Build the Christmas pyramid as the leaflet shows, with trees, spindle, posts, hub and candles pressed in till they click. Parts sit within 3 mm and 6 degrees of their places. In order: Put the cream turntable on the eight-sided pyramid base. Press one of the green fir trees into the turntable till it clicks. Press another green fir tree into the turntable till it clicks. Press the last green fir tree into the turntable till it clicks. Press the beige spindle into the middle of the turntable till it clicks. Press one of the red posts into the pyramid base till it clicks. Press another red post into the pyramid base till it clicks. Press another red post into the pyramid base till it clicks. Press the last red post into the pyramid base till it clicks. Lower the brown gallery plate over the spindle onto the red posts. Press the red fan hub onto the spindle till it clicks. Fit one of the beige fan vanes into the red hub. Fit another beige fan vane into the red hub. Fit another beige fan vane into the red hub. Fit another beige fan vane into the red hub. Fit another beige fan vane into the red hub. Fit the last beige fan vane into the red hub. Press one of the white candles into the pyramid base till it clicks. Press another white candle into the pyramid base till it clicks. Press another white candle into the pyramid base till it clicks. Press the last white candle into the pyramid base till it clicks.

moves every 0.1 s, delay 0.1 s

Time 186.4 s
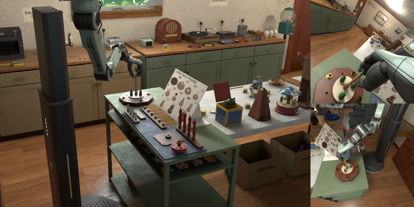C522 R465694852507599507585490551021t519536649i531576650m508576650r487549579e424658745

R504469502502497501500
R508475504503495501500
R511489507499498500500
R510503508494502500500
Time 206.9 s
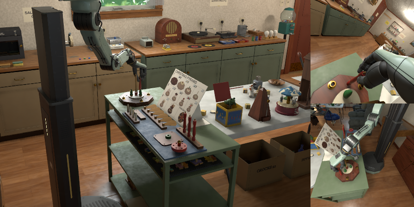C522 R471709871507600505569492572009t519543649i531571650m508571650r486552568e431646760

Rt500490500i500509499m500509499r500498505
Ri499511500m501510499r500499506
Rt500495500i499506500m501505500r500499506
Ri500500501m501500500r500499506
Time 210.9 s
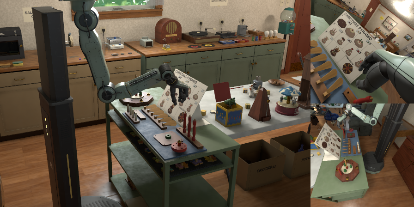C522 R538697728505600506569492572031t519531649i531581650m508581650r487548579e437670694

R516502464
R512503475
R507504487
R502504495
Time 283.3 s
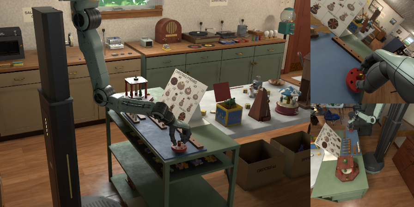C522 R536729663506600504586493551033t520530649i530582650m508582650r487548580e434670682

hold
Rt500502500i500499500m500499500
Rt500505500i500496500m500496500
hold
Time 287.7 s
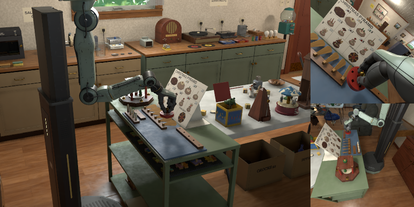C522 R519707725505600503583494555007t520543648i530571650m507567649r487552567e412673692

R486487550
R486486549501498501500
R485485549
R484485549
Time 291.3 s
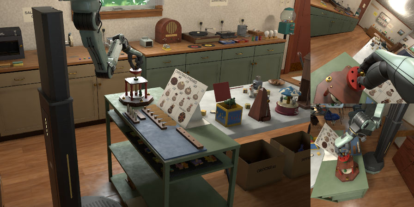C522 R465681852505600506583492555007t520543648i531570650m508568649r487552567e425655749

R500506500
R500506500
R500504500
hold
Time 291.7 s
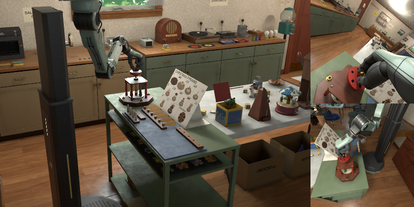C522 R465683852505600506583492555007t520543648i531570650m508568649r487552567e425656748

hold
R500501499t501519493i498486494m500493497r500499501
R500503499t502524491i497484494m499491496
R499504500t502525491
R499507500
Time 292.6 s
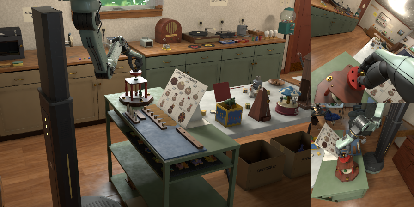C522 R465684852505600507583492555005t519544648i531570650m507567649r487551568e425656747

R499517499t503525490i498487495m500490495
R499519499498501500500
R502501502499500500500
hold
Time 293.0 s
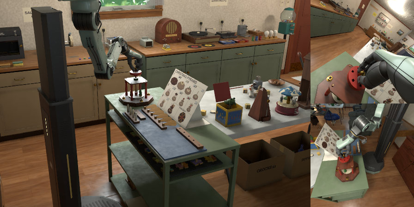C522 R464684852505600507583491555005t520545647i532571650m507567649r487551568e425656747

hold
hold
hold
hold
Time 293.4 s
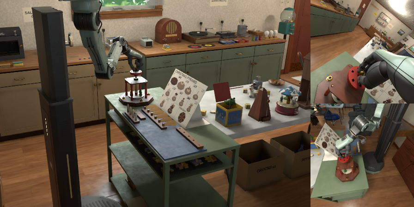C522 R465684852505600507583492555005t520545647i532571650m507567649r487551568e425656748

hold
R501502499499501500500t501514495i498492497m500494497
Rt500501500i500499500m500499500
Rt500499500i500501500m500501500
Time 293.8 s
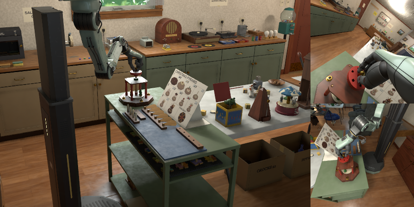C522 R465684852505600507583492555005t520545647i532572650m507567649r487551568e425656748

R500502500
Rt500499500i500501500m500501500
Rt500498500m500501500
Rt500495500i500504500m500505500
Rt499488501i499508499m500512500r500498505
Rt499484501i498510499m501514500r500499506
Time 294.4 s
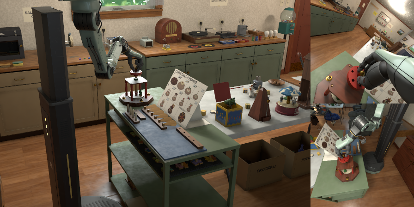C522 R465684852505600506584492554010t520543647i533575650m507570649r487551568e425656748

Rt499483502i499505500m501509501r500499506
Rt499485501m501503500r500499507
Rt499488501m500499500
R499500499t499490501i500499500m500499500r500499504
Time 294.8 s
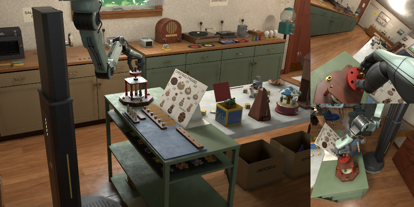C522 R465684852505600506584492554032t520531648i531583650m508583650r487549575e425656748

R499496499
R499488500t500495501r500500501
R500478500t500503500
R500476500t501507500
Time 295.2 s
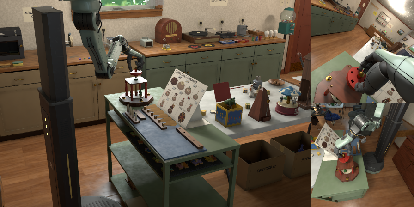C522 R465682852505600506584492554041t519522649i531582650m508582650r487548579e425656748

R500482500t501508500
R500489500
hold
hold
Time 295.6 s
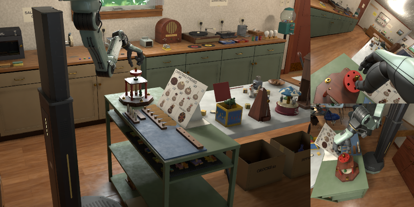C522 R465674852505600506584492554034t520529649i531582650m508582650r487549580e425654751

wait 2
Rt499499500i499501500
Rt499491502i498511503m499490494
Rt499476502i496526503m499478476
Rt501467500i493535499m499475458
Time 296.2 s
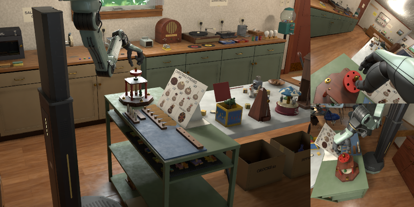C522 R465673852505600506584492554035t519528649i530585651m508580648r487549580e425654751

Rt501467497i494531496m500482452
Rt500478497i493518496m501493466
Rm501497487
Ri497501499m501499494
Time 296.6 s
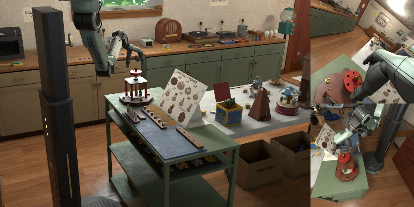C522 R465673852505600506584492554079t520490648i523624649m507553596r487549580e425654751

hold
R500497500t500505502i499497501
R501491498t500508501i499496500
R503485493500503500500t500511501i499493500
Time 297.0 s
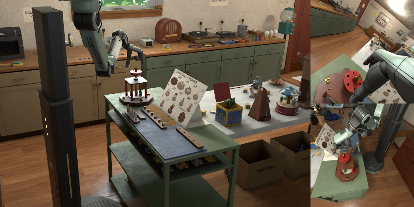C522 R465673852505600506584492554079t519488648i520620650m508552590r487549580e425654751

R506482484501508500500t500510501i500491500
R509483475502513500500i500491500
R513489467502516500500t500505499i500490500
R515495462502518501500t500503498i500489500
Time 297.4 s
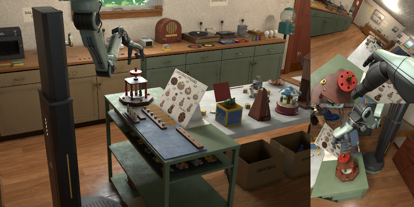C522 R468666846506600508589491545060t519501651i519610650m508552590r487549580e426654750

R516502460502518501500t500506499i500489500
R517507458501519500500t500508500i500490500
R517510457501519500500t500510500i500490500
R517513456501518500500t500511500i500489500
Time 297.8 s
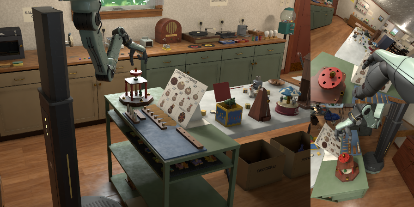C522 R475666829507599510598491518048t519507649i519596650m508552590r487549580e426659743

R518516455501518499500t500510500i500489500
R518519455502519499500t500510500i501489500
R518521454502519500500t501510500i501494500
R518522454501518500500t500510500i501494500
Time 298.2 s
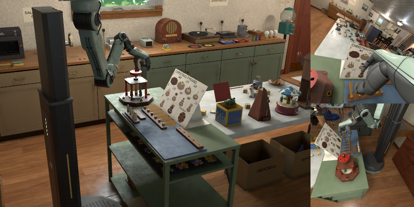C522 R483672809511599511599490491028t519520649i520583650m508552590r487549580e426664731

R518524455501518499500t500511500
R517526456501518499500t500502499i500495499
R517527457501518499500t501510498i502488497m500500497r500500498
R516528458501518499500t500502500i500501500m500501500r500500501
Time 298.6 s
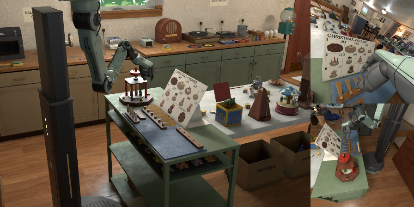C522 R491683790514598511593491464014t519531649i521577650m508552590r487549580e426669719

R516529458501518499500t500503500i500499500r500500501
R515530459501518499500t501510498i501493498m500500498r500500498
R514531460501519499500t500501500i499503500m500500501r500499500
R514532462500519499500r500500501
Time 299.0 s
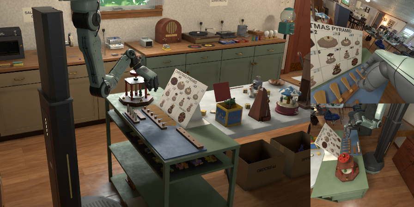C522 R499695771517598509580492440007t520536648i521572649m508553589r487549579e424671709

R513532465500518499500t499495502r500500502
R512532467501518499500
R511534468501518499500t500499500
R510534471501517500500
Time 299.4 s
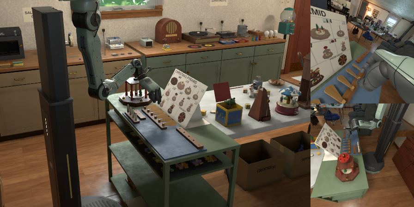C522 R505710755520598506559492420011t520535649i521577650m508553590r487548580e423672704

R508534476500516500500
R505530484500513499500
R502522492500507499500
R501513497
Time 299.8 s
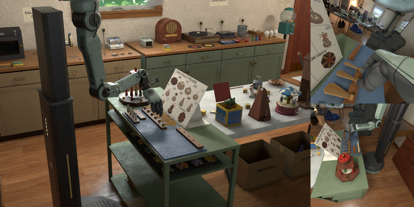C522 R509725745522598502539493408011t520535648i521577650m508553590r487548580e425672704

R500505499
hold
hold
hold
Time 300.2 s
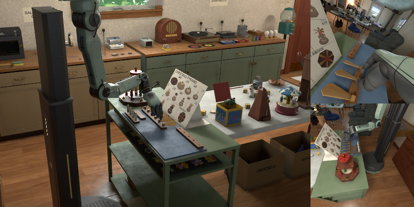C522 R509728744522597501537493407011t520535648i521577650m508553590r487548580e425672704

hold
R500505501
R500510501t500501500
R500512500t500504500i500497500
R500510500
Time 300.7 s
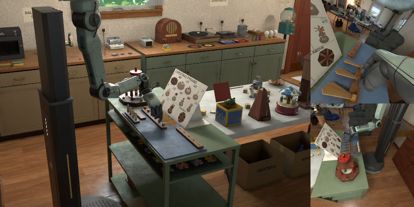C522 R509730744522598501537493408011t520535648i521577650m508553590r487548580e426672705

R499506500t500504500
Rt500504500i501497500
R500500500
Rt499504500i500497500
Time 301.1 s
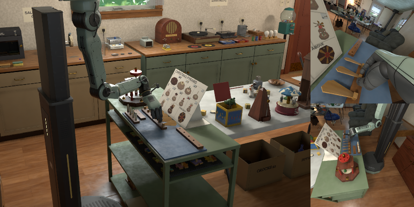C522 R509733744522598501537493408004t520540648i521574650m508553590r487548580e426672705

Rt500504500i500497500
R500499500t500499500
R500495500i500497501
R500490499t500504499i500498500m500500499r500500499
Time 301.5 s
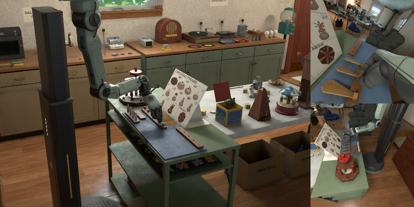C522 R509733744522598501537493408001t519542649i521571650m508553590r487548580e426672705

R500487499t501511497i501492497m500500496r500500497
R500487500t502518495i503486494r500500496
R500492500t502517495i503485494m500500496
Rm500500496r500500496
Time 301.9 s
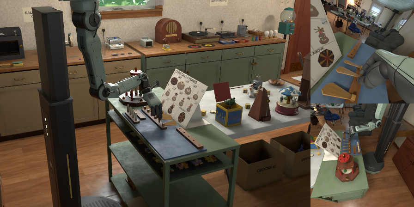C522 R509728744522598502537493408000t519544648i522570650m508553587r487548577e425672704

Rt502515495m500500496
Rm500500496r500500497
Rm500500496r500501497
R499497502500498500500
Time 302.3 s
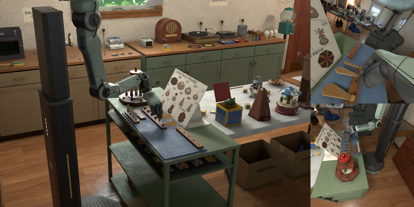C522 R509727744522598501537493408000t519545648i522570650m508553582r487548573e425672704

R497493505500495500500m500500496r500501497
R493487509500491500500
R490483514501487500500m500501497r500501497
R489480519501484500500
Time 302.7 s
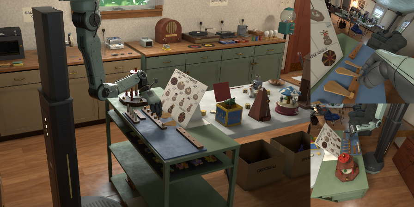C522 R508725746522598502542493410000t519545648i522570650m508553578r487550570e424672703

R488478521501482500500
R487477523501482500500t503515495r500502499
R487477524501482500500
R488476525501481500500
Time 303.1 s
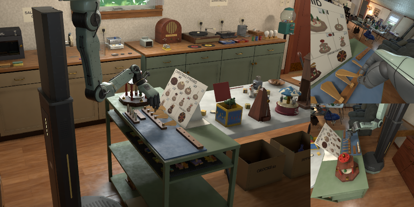C522 R502715755520597510566494425000t519545648i522570650m508554576r487551568e420672699

R488476525501481501500
R487477525501482501500
R487477526501482500500
R488477526501482500500
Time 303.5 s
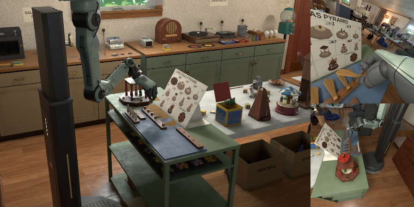C522 R496704767516597515584495446000t519545648i522570650m508554576r487552567e418673698

R488477527501482500500
R488477528501481501500
R488477528501481501500
R488477529501482501500
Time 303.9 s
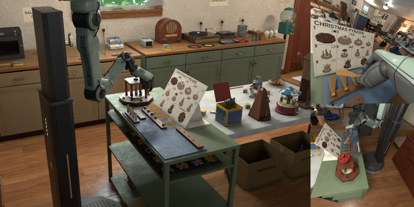C522 R490694779511597520596495472000t519545648i522570650m508554576r487552567e419672700

R488478529501482501500
R489478529501482500500
R489479529501482500500
R488480530501481501500
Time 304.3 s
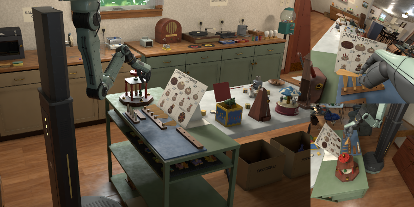C522 R484684792505597522600496499000t519545648i522570650m508554576r487552567e421672705

R488481530501481501500t504516495i501486495
R489481530501482501500
R489482530501482501500
R489483530501482501500
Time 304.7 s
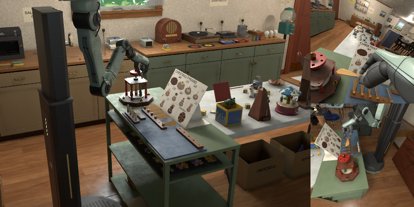C522 R478675805497597523596496527000t520544648i521570650m508554576r487552567e424670714

R489484530501482501500
R490486530501482501500
R490487529501482501500
R490488529501481501500
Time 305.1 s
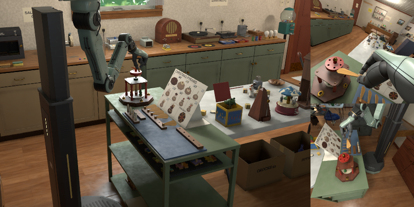C522 R473668818490597522585497553000t520545648i521570650m508554576r487552567e428667723

R490491529501481501500
R490493528501482502500
R491495528501482502500
R492497527501482501500
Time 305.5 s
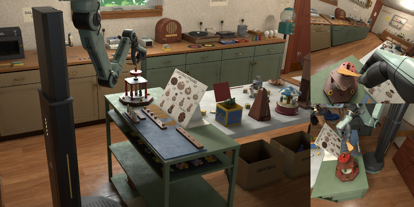C522 R467664831483597518567498575000t520545648i521570650m508554576r487552567e433663732

R492499526500482501500
R492503525500482501500
R492507524501482501500
R492512522501483502500
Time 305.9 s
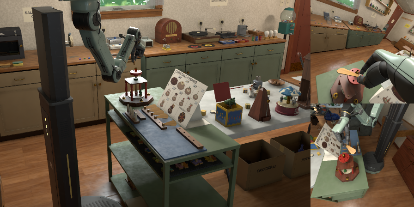C522 R463664842478597512543499590000t520545648i521570650m508554576r487552567e437658741

R493516520500483502500
R495521517500484501500
R496525512501486501500
R498524506501491501500
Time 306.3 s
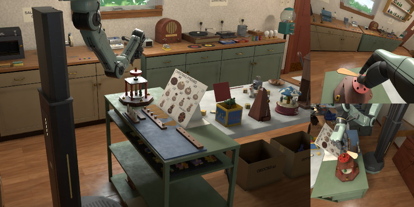C522 R460670851474596505518499598000t520545648i521570650m508554576r487552567e441653747

R500518502501496500500
R500509499500499500500
R500503499
hold
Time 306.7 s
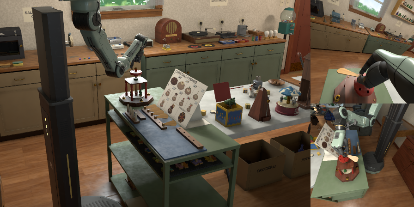C522 R459678853473596503509499600000t520545648i521570650m508554576r487552567e441653747

hold
hold
R500501499501500502500
R500502499502498504500
R501503499502497506500
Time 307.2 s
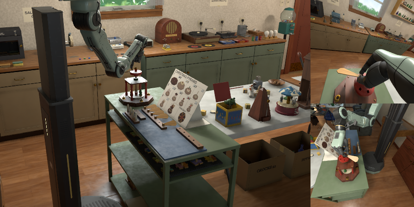C522 R459678853472596503509499600000t520545648i521570650m508554576r487552567e442653747

R501502499502497507500
R500502500502498506500
R500501500501499503500
R500501500
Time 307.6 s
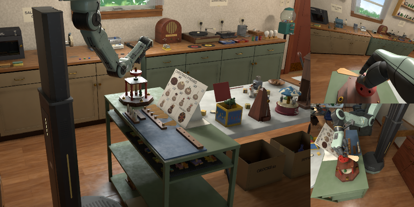C522 R459679852463593505505497600000t520545648i521570650m508554576r487552567e444652746

R500503500
R500505500
R500506499
R500505499
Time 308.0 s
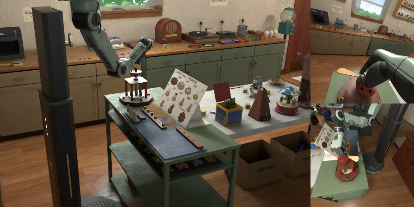C522 R459680853462593505504496600000t520545648i521570650m508554576r487552567e444652746

R500505500
R500506500
R500505500
hold
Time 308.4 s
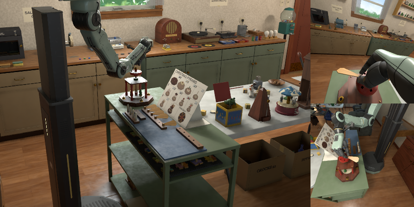C522 R459683852462593505504496600000t520545648i521570650m508554576r487552567e444653746

hold
Rt502514495i502489496
Rt501506498i501495498
Rt500499500i500501500
hold
R499501500t500499500
Rt500499500i500501500
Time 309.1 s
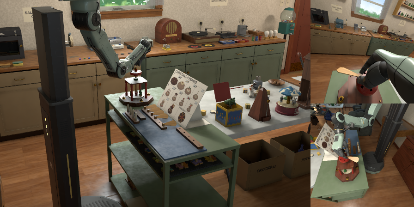C522 R459683852462593505504496600001t520543649i521572650m508554576r487552567e444653745

R500500500t500498500i499502500
Rt500496500i499504500
Rt500497500
Rt500496500i500502500m500498504r500498505
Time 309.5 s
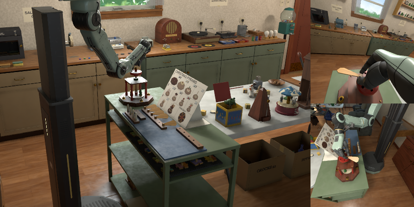C522 R458683852462593505504496600004t520541649i521574650m508554576r487552567e444653745

Ri500499500m500499504r500496508
R500495500i500499500m500499509r500497508
R500490500t500498500i500501500r500499506
R501488498t500497500i500503500m500500504r500500505
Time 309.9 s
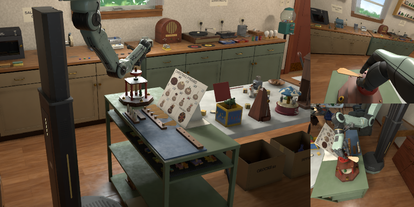C522 R458682852462593505504496600007t520537649i521575650m508552581r487549575e444653746

R501489494500499499500m499500503
R504491484500497498500m499500503
R507493473501495498500
R511497462501493497500m500500503
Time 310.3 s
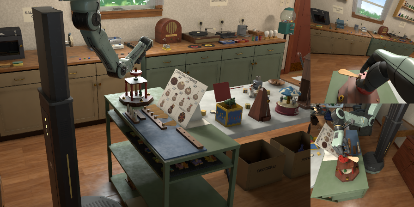C522 R459678849464593505503496600011t519534649i521578650m508552587r487549579e444653744

R514500455501492495500
R516507453501491494500
R516514454501491494500
R517522457501491494500
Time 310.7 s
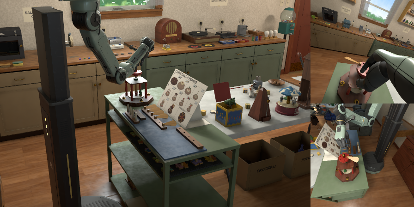C522 R466678831471596504491493599011t519534649i521578650m508552590r487549579e444659734

R518528461501491493500
R518534467501492493500
R517539472501493493500
R516542476501494492500
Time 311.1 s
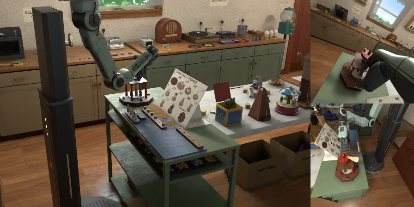C522 R474690814480598504478492597011t519534649i521578650m508552590r487549579e443664723

R515544478502494492500
R514544477502494492500
R513543476501495492500
R509541480501496494500
